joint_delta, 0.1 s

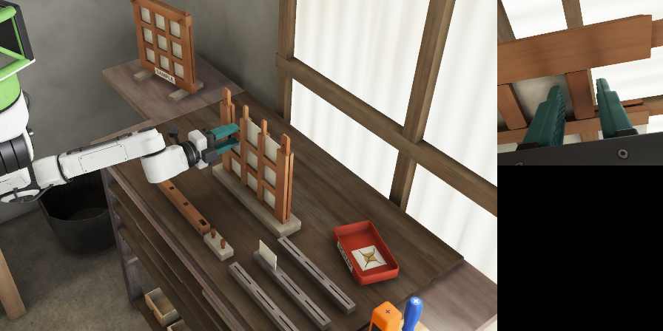R joints -64 42 98 112 22 -25 28, 905 -136 1046, 91 -41 0, 0 0 100, 36. Torso joints 545. Base. Camera -140 -813 1980, 66 39 -64, 51 -86 0

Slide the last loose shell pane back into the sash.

R449509545544488485509500 B500500500
